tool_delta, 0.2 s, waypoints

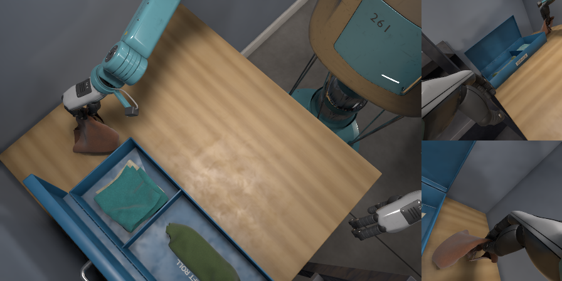R -299 810 316, -17 98 -3, -97 -17 -19, 0, tips 15 38 125, 21 52 126, 3 51 126. L 335 769 64, -25 97 0, 81 20 55, 41, tips 15 -19 124, 21 -75 125, 4 -75 125. Base. Camera 1773, 1 96 29, 100 -1 0

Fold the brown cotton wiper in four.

R522502499500501498501t502522492i499487494m501492496 L500500500500500500501t500500500i500500500m500500500 B498503487
